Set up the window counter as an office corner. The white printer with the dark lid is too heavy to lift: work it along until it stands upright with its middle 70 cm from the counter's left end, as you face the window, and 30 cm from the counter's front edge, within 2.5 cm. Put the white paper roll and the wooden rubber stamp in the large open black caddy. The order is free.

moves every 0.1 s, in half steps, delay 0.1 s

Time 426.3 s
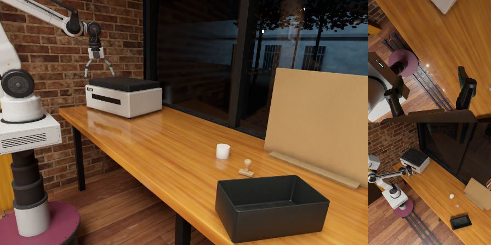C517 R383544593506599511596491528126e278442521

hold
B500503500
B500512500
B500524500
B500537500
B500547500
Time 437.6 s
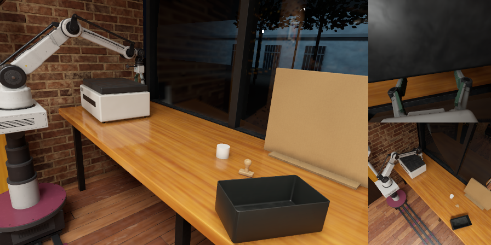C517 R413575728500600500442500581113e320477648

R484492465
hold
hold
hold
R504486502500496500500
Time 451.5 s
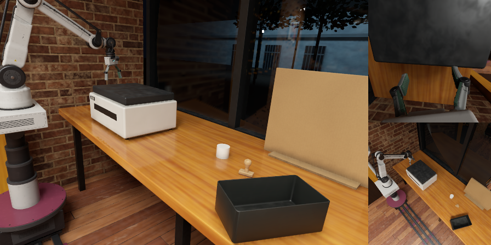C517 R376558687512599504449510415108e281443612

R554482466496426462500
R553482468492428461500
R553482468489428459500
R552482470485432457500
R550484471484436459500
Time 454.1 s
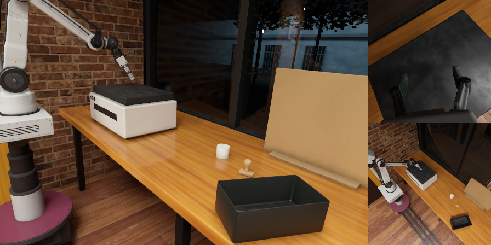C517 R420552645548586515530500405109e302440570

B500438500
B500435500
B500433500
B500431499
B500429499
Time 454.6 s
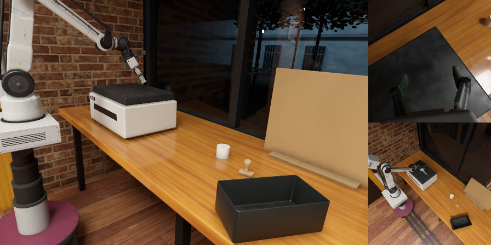C517 R443552618548587515530500405109e326440543

B501428500
B501427500
B500427500
B500427500
B500427500
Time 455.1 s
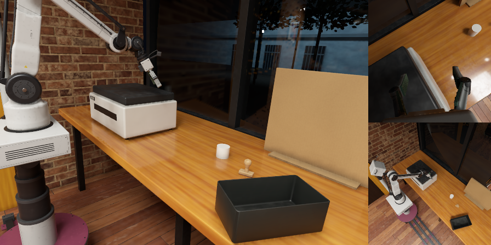C517 R470552587548587515530500405109e352440512

B501427500
B501428500
B500430500
B500432499
B500434499
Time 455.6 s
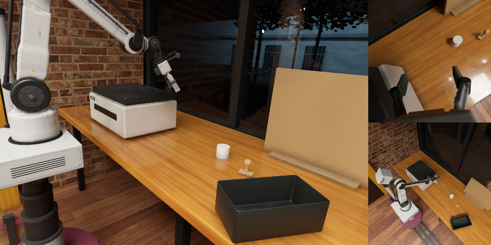C517 R496552557548587515530500405109e378440482

B501436500
B501438500
B500442500
B500446500
B500449500
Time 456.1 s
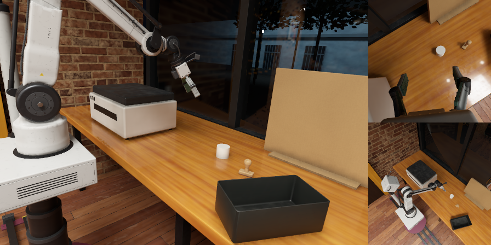C517 R518552531548587515530500405109e400440457

B501453500
B501457500
B500462500
B500466500
B500471500
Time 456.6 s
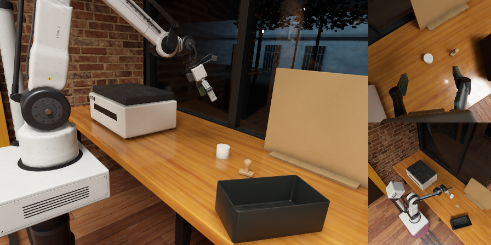C517 R534552513548587515530500405109e415440440

B500476500
B500481500
B500487500
B500492500
hold
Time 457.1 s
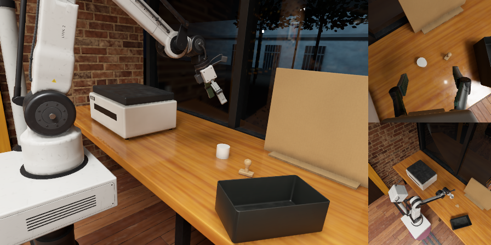C517 R541552505548587515530500405109e421440433

hold
hold
hold
hold
R503522508
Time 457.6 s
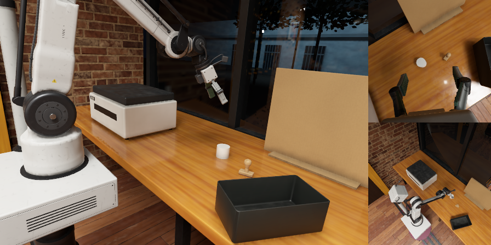C517 R541552505548587515530500405109e421440433

R507546519499498502500
R510572529
R512588535499496502500
R512594535
R514598536499496502500
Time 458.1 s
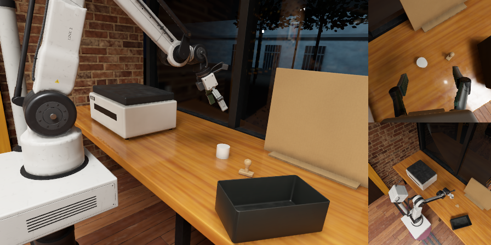C517 R543564510547587516532500405109e431443441

R513598537
R511598537498496504500
R510598538
R511598537498496504500
R513598537
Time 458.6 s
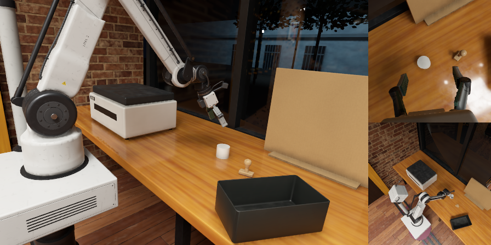C517 R545585517546588516534500406109e446452454

R511596537500496504500
R510588534
R508574529
R507548519
hold
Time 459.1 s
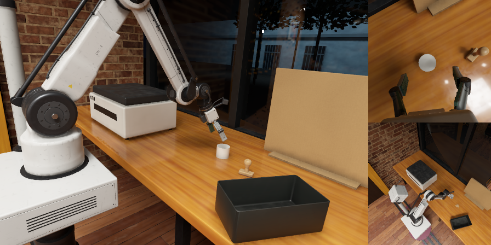C517 R548603524544588517536500407109e458462464

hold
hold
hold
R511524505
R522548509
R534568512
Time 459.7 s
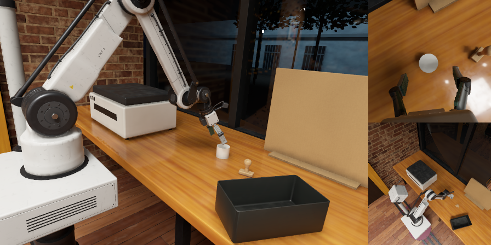C517 R549607525544588517536500407109e461465466

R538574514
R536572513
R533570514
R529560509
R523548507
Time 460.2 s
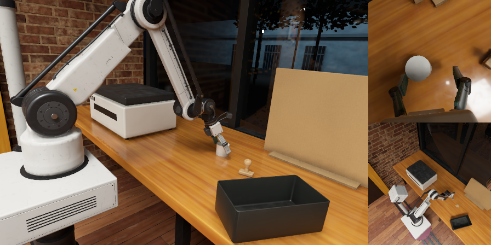C517 R556621528543588518536501407109e471477473

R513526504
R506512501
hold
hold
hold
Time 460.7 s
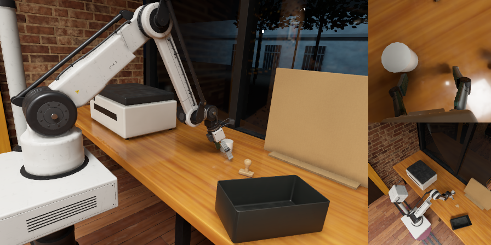C517 R558626529543588517536500407109e473480474

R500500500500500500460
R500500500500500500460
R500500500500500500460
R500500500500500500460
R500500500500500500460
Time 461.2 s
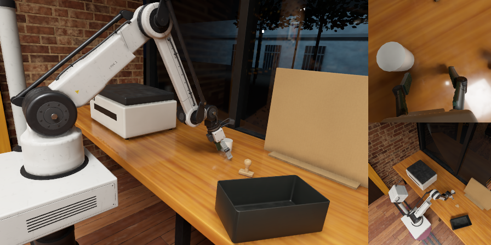C517 R558626529543588517536500407081e473480474

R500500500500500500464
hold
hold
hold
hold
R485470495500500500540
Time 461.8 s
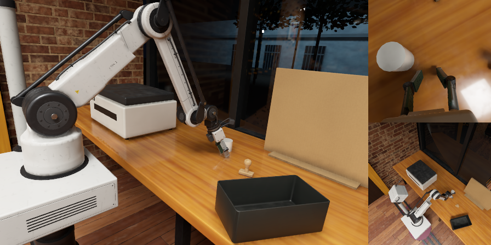C517 R558626529543588517536500407038e473480474

R471440491500500500540
R462410501500498500540
R466404519500496500540
R485420555501494498540
R503442581502492496530
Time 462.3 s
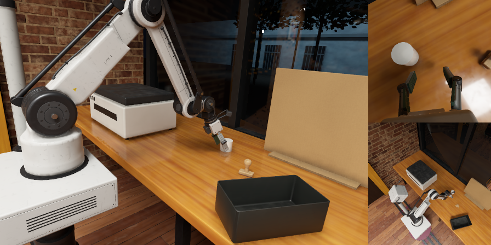C517 R553612530543589517537500407086e463469469

R516464592502492496500
R519478585501492498500
R513486555501494498500
R508494529
hold
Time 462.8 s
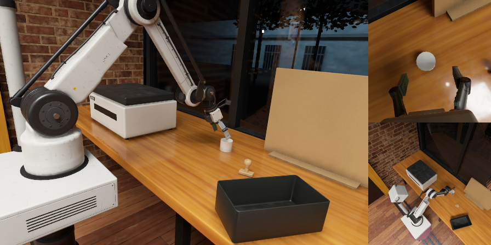C517 R556605546543588520541500409108e462470473

hold
hold
hold
R511522505
R523546511
R534568517
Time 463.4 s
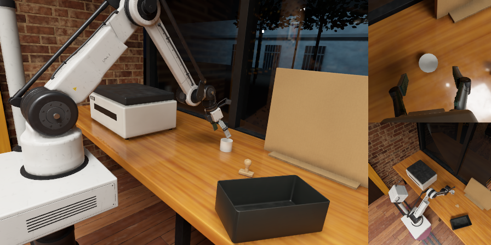C517 R557607546544588520542500409108e464473475

R538576518
R536574517
R534568517
R527556513
R522542510
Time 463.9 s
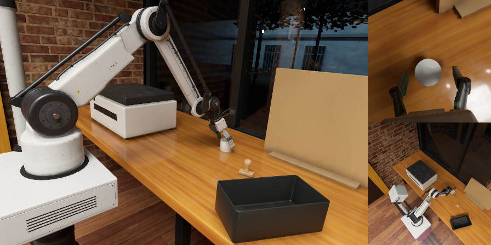C517 R564622550544588520542500409108e472485481

R513526504
hold
hold
hold
R500500500500500500460
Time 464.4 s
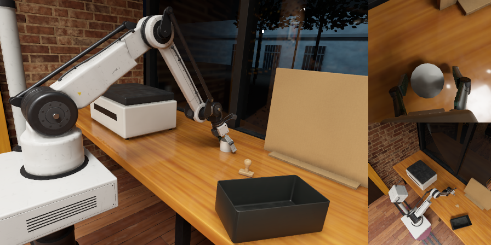C517 R566626551544588520542500409108e474488482

R500500500500500500460
R499500502500500500460
R499500502500500500460
R500500500500500500460
R500500500500500500468
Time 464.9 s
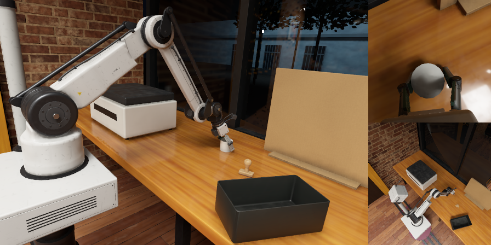C517 R566626551544588520542500409064e474488482

hold
hold
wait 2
R503468495
R503434484
R508400455
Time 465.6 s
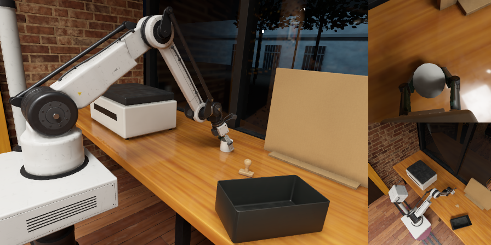C517 R567624551544588520542500409062e473485480

R514384425
R522380400
R525384383500502500500
R528400369500506500500
R529420356500512500500
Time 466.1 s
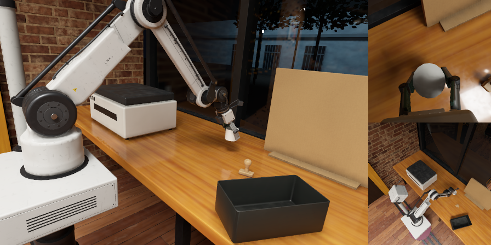C517 R570600533543588520541500409062e466467464

R533446345499518502500
R534468337499522502500
R536486333497524501500
R535494330497526501500
R535498330497526501500
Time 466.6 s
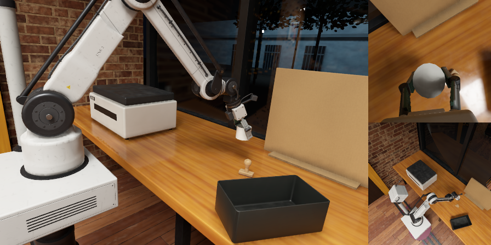C517 R577591500545588514529501404062e464460449

R535500330499526502500
R534500328499528502500
R533500330497528501500
R535500330498528499500
R535500330498526499500
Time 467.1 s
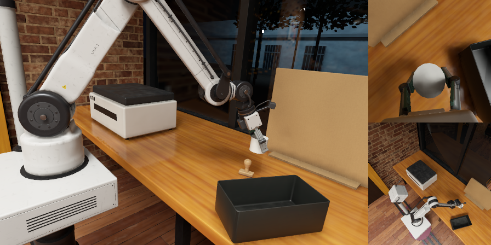C517 R584591464546589505510501401062e465458436

R535500330498526499500
R535500330498526499500
R534500334499526497500
R532500342499526497500
R527500366499522497500
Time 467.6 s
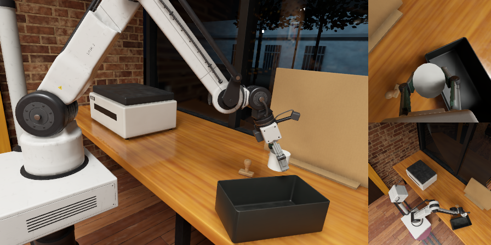C517 R590591429547588497491501400062e469459424

R523500398499516497500
R514498438499510497500
hold
R502498492498502499500
hold
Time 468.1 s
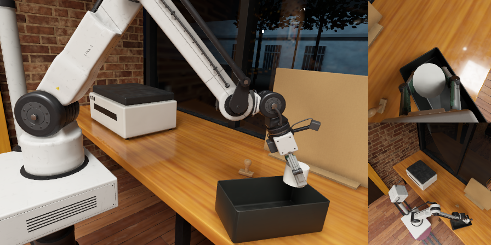C517 R594591412548588492482501402062e470460420

R500500500
hold
R499516502
R499542502
R499568502
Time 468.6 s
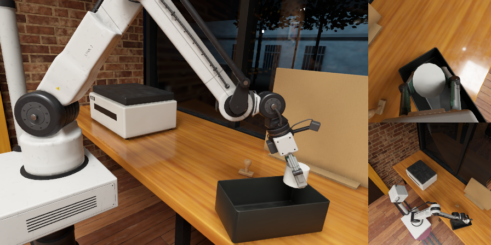C517 R594593412548587491482500402062e471461420

R499588502
R497596501
R497602501
R497598501
R500590500
